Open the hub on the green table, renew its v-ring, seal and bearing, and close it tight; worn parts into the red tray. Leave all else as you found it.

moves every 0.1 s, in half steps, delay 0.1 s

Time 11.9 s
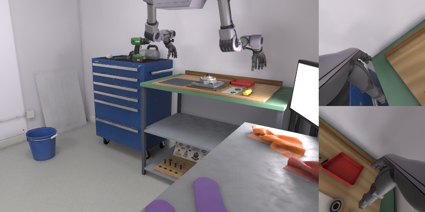C517 R673561697500600500558500582096t515488623i526605624m505606625r484606622l460602603e602515620 L530555816500600500442500418096t515512623i526395624m505394625r484394622l460398603e489505721

hold
L492492477500498500500
L477478443500496500500
L465472417500494500500
L464472413500494500500
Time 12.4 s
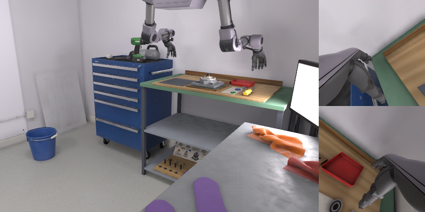C517 R673561697500600500558500582096t515488623i526605624m505606625r484606622l460602603e602515620 L527552808500600500444500417096t515512623i526395624m505394625r484394622l460398603e484507716

L464470413498494501500
L466470412497492499500
L464468413497492499500
L464470413498494501500
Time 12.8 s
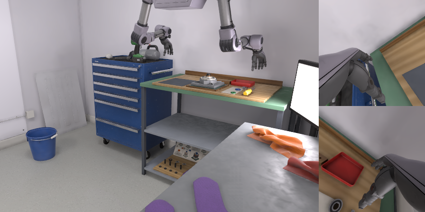C517 R673561697500600500558500582096t515488623i526605624m505606625r484606622l460602603e602515620 L519545790500600501448501414096t515512623i526395624m505394625r484394622l460398603e467510702

L464470413498494501500
L466468412497494499500
L465468411497494499500
L464470415500494500500
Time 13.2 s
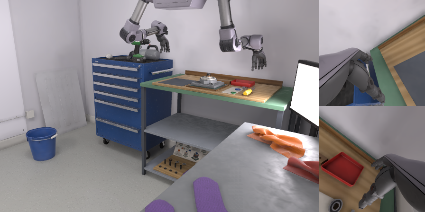C517 R673561697500600500558500582096t515488623i526605624m505606625r484606622l460602603e602515620 L512538771500600500452500412096t515512623i526395624m505394625r484394622l460398603e450506690

L464470413500494500500
L465468411498494501500
L476476436497496499500
L489490470497498499500
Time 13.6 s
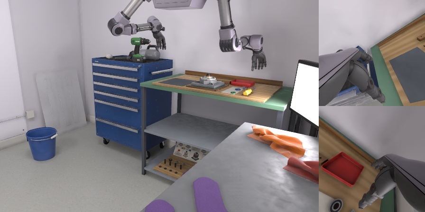C517 R672561697500600500558500582096t515488623i526605624m505606625r484606622l460602603e602515620 L504532753500600501457501410096t515512623i526395624m505394625r484394622l460398603e432494680

hold
hold
hold
L500500500 B498501505
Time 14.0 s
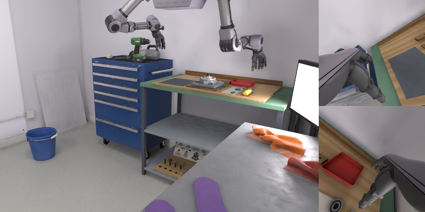C517 R673561697500600500558500582096t515488623i526605624m505606625r484606622l460602603e602515620 L504531751500600500457500410096t515512623i526395624m505394625r484394622l460398603e427490680

B493504517
B486508532
B479512548
B473514560
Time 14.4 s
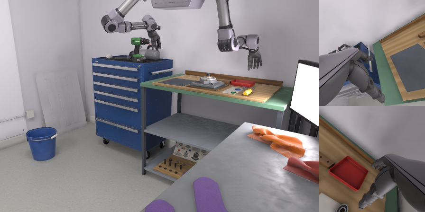C517 R664561705500600500553500585096t515488623i526605624m505606625r484606622l460602603e600515622 L492531747500600500463500407096t515512623i526395624m505394625r484394622l460398603e422490674

B470516568
B468516570
B469516568
B472514564
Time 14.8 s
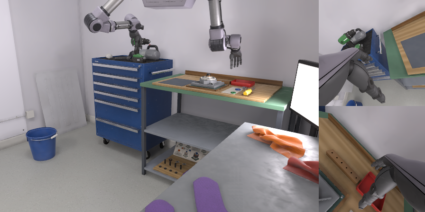C517 R635561723500600500535500594096t515488623i526605624m505606625r484606622l460602603e588515629 L458531730501600500482500402096t515512623i526395624m505394625r484394622l460398603e404490646

B477512555
B482510541
B488507526
B496502510
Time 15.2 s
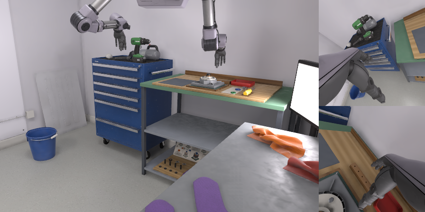C517 R610561732500600500520500598096t515488623i526605624m505606625r484606622l460602603e578515633 L434531713501600500497500400096t515512623i526395624m505394625r484394622l460398603e393489619

hold
hold
hold
hold
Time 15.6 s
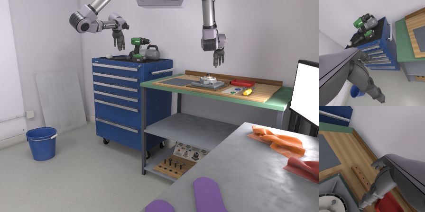C517 R610561733500600500519500598096t515488623i526605624m505606625r484606622l460602603e577515633 L434531712500600500498500400096t515512623i526395624m505394625r484394622l460398603e393490616

hold
hold
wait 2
Rr501490501l500498501
Rr504458494l505476507
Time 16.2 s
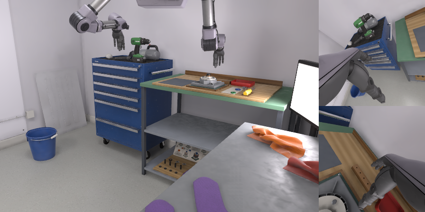C517 R610561733500600500519500598096t515488623i526605624m505606625r484606622l460602603e577515633 L434531712500600500498500400096t515512623i526395624m505394625r484394622l460398603e393490616

Rr505437467l511447495
Rr503451447l512441467
Rr501480459l507464454
Rr500498478l501491467
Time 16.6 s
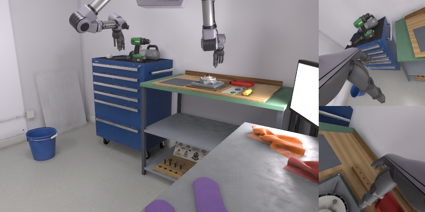C517 R610561733500600500519500598096t515488623i526605624m505606625r489540579l473539585e577515633 L434531712500600500498500400096t515512623i526395624m505394625r484394622l460398603e393490616

Rr500500492l499502486
Rl500501494
R498478496500502500500t500504501i500497501m500496500
R493444487500504500500t500507501i499493501m500493500
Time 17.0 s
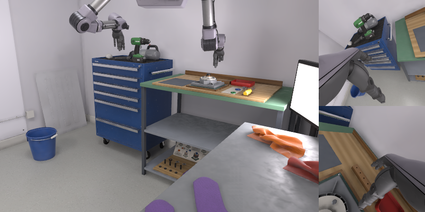C517 R610561732500600500519500598096t515488623i526605624m505606625r489540566l473538561e577515633 L434531712500600500498500400096t515512623i526395624m505394625r484394622l460398603e393490616

R482442467500510500500t500509501i499490501m500490500
R466474439500520500500t500510500i499490500m500490500
R454500419500528500500t500510500i499491500m500489500
R452506416498528500500t500510500i499490500m500489500
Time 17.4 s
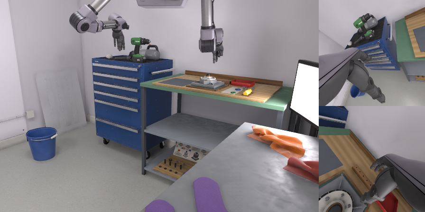C517 R605552723500600501530499595078t515500624i525593626m505594625r489540566l473537560e573517627 L434531712500600500498500400096t515512623i526395624m505394625r484394622l460398603e393490616

R454506417498528502500t500511500i499490500m500489500
R454506419500528500500t500511500i499490500m500490500
R464506437500522500500t500502500i500501500m500499500
R482504469t500512499i500495499m500494499r500501498l500500499
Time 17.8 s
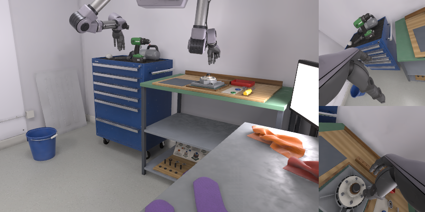C517 R595553706500600501549499587053t515513624i524580626m505581625r489540566l473537560e555518612 L434531712500600500498500400096t515512623i526395624m505394625r484394622l460398603e393490616

Rt499500500i500497500m500498500r500501500l500500499
Rt500502500i500495500m500496500r500500501l500500501
Rt500507500i500496500m500496500r500500501l500501500
Rt502523495i499490498m500490497r500500497l500500498
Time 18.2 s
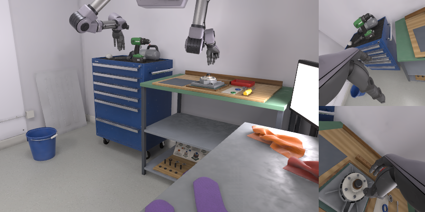C517 R594553704500600500551500586046t515516624i523577626m505577625r489540566l473538560e551517609 L434531712500600500498500400096t515512623i526395624m505394625r484394622l460398603e393490616

Rt500501500i500498500m500499500r500499500l500499500 L500502500
R500512500t500492501i500503500m500503501r500500501l500500501e500512502 L500512500e500512500
R500528500l500500501e500528502 L500528500e500528500
R500540500e500540502 L500540500e500542500
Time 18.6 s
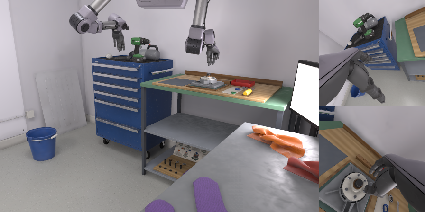C517 R594555704500600500551500586039t515521624i523575625m505575625r489540566l473537559e551518609 L433533712500600500498500400096t515512623i526395624m505394625r484394622l460398603e393491616

R500540500e500542502 L500540500e500542500
R500532500e500536502 L500532500e496534502
R500518500e500520502 L500516500e496518502
L500504500
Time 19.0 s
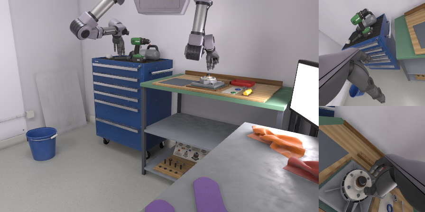C517 R594563704500600500551500586043t515518624i523576625m505576625r489540566l473537559e551526609 L434541712500600500498500400096t515512623i526395624m505394625r484394622l460398603e393499616

hold
hold
hold
hold
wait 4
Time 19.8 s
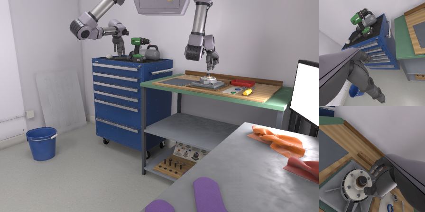C517 R594563704500600500551500586043t515518624i523576625m505576625r489540566l473537559e551527609 L434541712500600500498500400096t515512623i526395624m505394625r484394622l460398603e393499616

R500500502500468500500
R498500504500434500500
R500498502500420500500
R500498504500416500500
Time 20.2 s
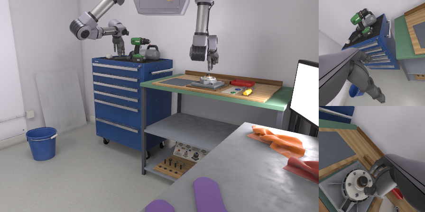C517 R593563704500600500523500597043t515518624i523576625m505576625r489540566l473537559e558527607 L434541712500600500498500400096t515512623i526395624m505394625r484394622l460398603e393499616

R498498504500418500500
R498498504500418502500
R500498504500420502500
R500498504500418502500
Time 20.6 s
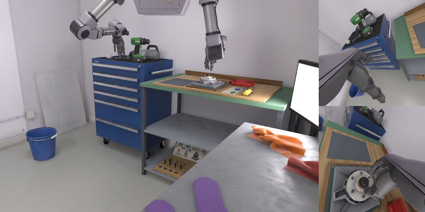C517 R593563705501600500465500594043t515518624i523576625m505576625r489540566l473537559e579526606 L434541712500600500498500400096t515512623i526395624m505394625r484394622l460398603e393499616

R500500504500418502500
R500502504500426502500
R500508504500452502500
R498514502
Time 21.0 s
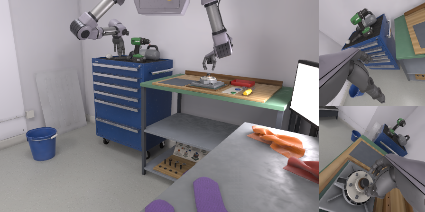C517 R593563706501600500421500561043t515518624i523576625m505576625r489540566l473537559e593523615 L434541712500600500498500400096t515512623i526395624m505394625r484394622l460398603e393499616

R498512500
hold
hold
hold
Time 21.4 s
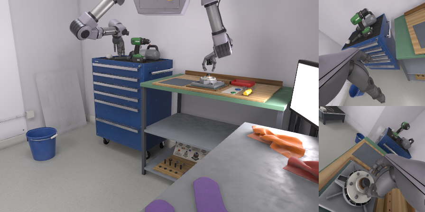C517 R593565706500600500419500558043t515518624i523576625m505576625r489540566l473537559e593523617 L434541712500600500498500400096t515512623i526395624m505394625r484394622l460398603e393499616

hold
R479508517
R462518531
R464520528 L498498502
R485516513
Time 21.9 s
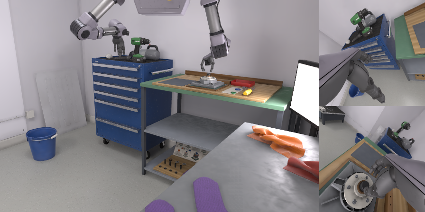C517 R589567709500600500419500558043t515518624i523576625m505576625r489540566l473537559e587524621 L434541712500600500498500400096t515512623i526395624m505394625r484394622l460398603e393499616

R500512502
R500510502
hold
Rt498500500
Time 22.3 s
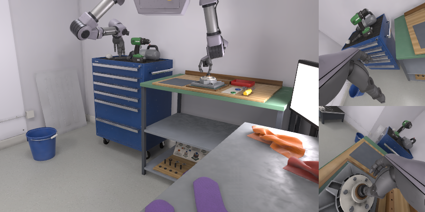C517 R587569711500600500419500558044t516517624i523576625m505576625r489540566l473537559e584525623 L434541712500600500498500400096t515512623i526395624m505394625r484394622l460398603e393499616

R500508498
hold
R500506498t497500500
R498500498
R502494496
R523492484
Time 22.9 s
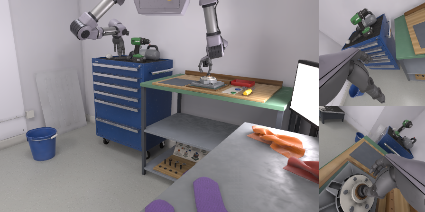C517 R587569711501600499419501559044t515518624i523576625m505576625r489540566l473537559e584525623 L434541712500600500498500400096t515512623i526395624m505394625r484394622l460398603e393499616

R542498471t501500500
R534508474
R511516489
R498520500
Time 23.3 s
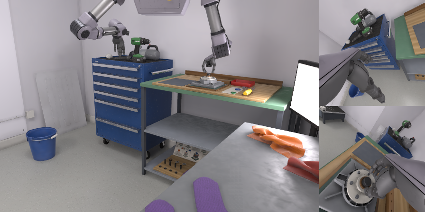C517 R593569706501600500419500558044t514517624i523576625m505576625r489540566l473537559e591523618 L434541712501600500498500400096t515512623i526395624m505394625r484394622l460398603e393499616

R498520500
R500510500
hold
hold
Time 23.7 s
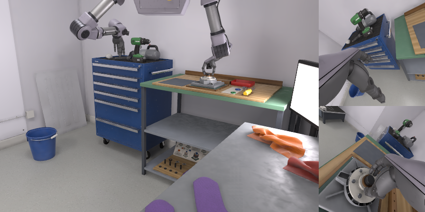C517 R593572706500600500419500558044t515517624i523576625m505576625r489540566l473537559e590523618 L434541712500600500498500400096t515512623i526395624m505394625r484394622l460398603e393499616

hold
Rt500502500i500499500m500498500
Rt500505500i500496500m500495500
hold
Rt500504500i500496500m500495500
Rt500503500i500496500m500495500
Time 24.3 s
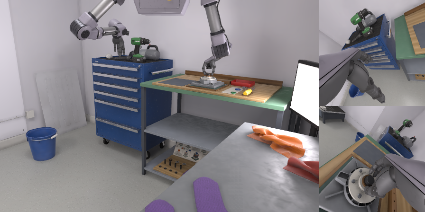C517 R593572706500600500419500558036t515521624i523573625m505572625r489540566l473537559e590523618 L434541712500600500498500400096t515512623i526395624m505394625r484394622l460398603e393499616

Rt500503500i500496500m500495500
Rt500504500i500496500m500495500
Rt500504500i500496500m500495500
Rt500504500i500496500m500495500
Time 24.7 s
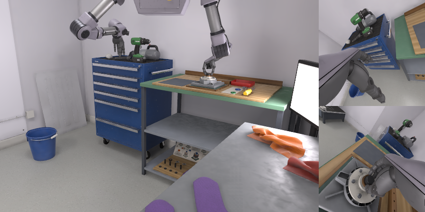C517 R593572706500600500419500558027t515525624i522568625m505566625r489540566l473537559e590523618 L434541712500600500498500400096t515512623i526395624m505394625r484394622l460398603e393499616

Rt500504500i500496500m500501500
Rt500501500i500501500m500499499
Rt501513497i500495499m500492497r500500498l500500499
Rt502524492i499489497m500486495r500500497l500500497
Rt503524491i499488496r500500497
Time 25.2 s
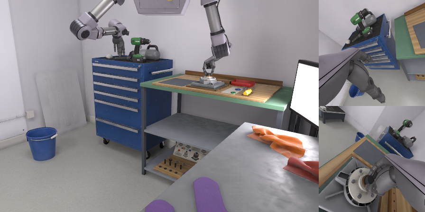C517 R593572706500600500419500558022t515528624i522566625m505564625r489540566l473537559e590523618 L434541712500600500498500400096t515512623i526395624m505394625r484394622l460398603e393499616

Rt503525491i499487496m500486494r500500497l500500497
Rt503525491r500500497l500500498
Rt504526491i499486496m500486494r500500497l500500498
Rt504528489i499486495m500485493r500500497l500501498
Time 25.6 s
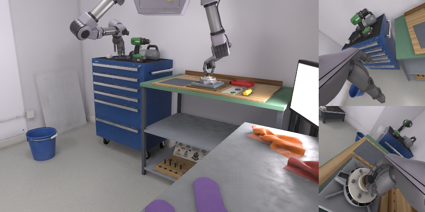C517 R593572707500600500419500558019t514529624i522565625m505563625r489540562l473538555e590523618 L434541712500600500498500400096t515512623i526395624m505394625r484394622l460398603e393499616

Rt505529489i499485495r500501497l500501498
Rr500501497l500501498
Rt505531488i499484495m500484493l500501498
Rt506533486i499483494m500483492r500501498
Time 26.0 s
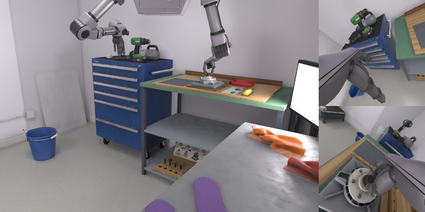C517 R593572707500600500419500558019t514529624i522564625m505562625r488541558l473539553e590523618 L434541712500600500498500400096t515512623i526395624m505394625r484394622l460398603e393499616

R500496500l500501499
R500494500r500501499l500501499
R500490500
R500486500
R500482498
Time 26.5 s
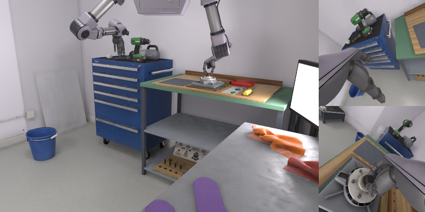C517 R593572707500600500419500558019t515530624i522564625m505562625r488543556l472540551e590523618 L434541712500600500498500400096t515512623i526395624m505394625r484394622l460398603e393499616

R500480498500506500500
R500484500500532500500
R500492500500560500500
R498496500500574500500
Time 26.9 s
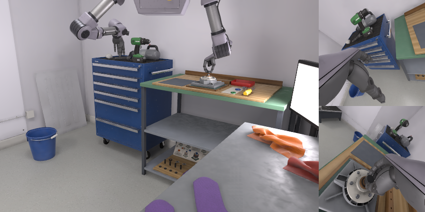C517 R593568707500600500425500566019t515530624i522565625m505562625r488543556l472540551e591523616 L434541712500600500498500400096t515512623i526395624m505394625r484394622l460398603e393499616

R498496500500576500500
R500494502500576498500
R500494500500578498500
R500496500500578498500
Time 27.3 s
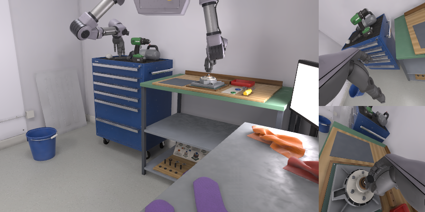C517 R593567706500600499470501595019t515530624i522565625m505562625r488543556l472540551e579526608 L434541712500600500498500400096t515512623i526395624m505394625r484394622l460398603e393499616

R500496500500572498500
R500498502500546498500
hold
R502500500
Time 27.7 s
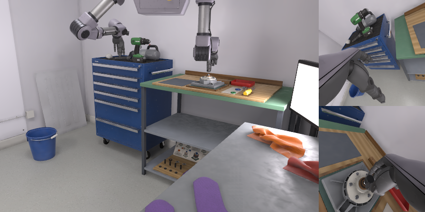C517 R593566706499600499517501598019t515530624i522565625m505562625r488543556l472540551e562528608 L433541712500600500498500400096t515512623i526395624m505394625r484394622l460398603e393499616

hold
R502500494
R528500466
R557500436
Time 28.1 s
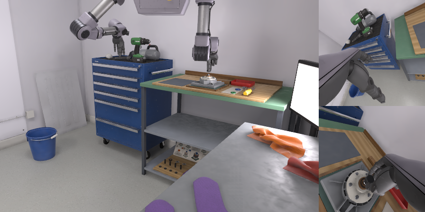C517 R593566706500600499518501598019t515530624i522565625m505562625r488543556l472540551e562528608 L433541712500600500498500400096t515512623i526395624m505394625r484394622l460398603e393499616

R570502419500500500500
R572502415t503533486m500485493
R568502419
R570502419
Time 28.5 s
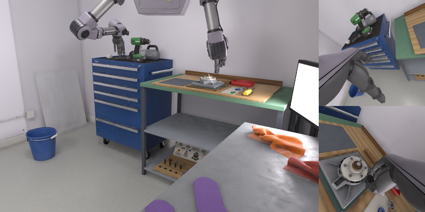C517 R606566691500600499518500598018t515530624i522565625m505562625r488543556l472540551e583521588 L434541712501600500498500400096t515512623i526395624m505394625r484394622l460398603e393499616

R566512422
R561526426
R544558447
R524586472
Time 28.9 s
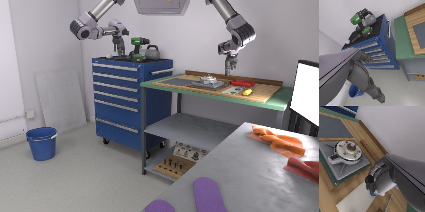C517 R620569674500600499518501598018t514530624i522564625m505562625r488543556l472540551e608501572 L434541712501600500498500400096t515512623i526395624m505394625r484394622l460398603e393499616

R507598490
R500588498
R500558500
R500528500
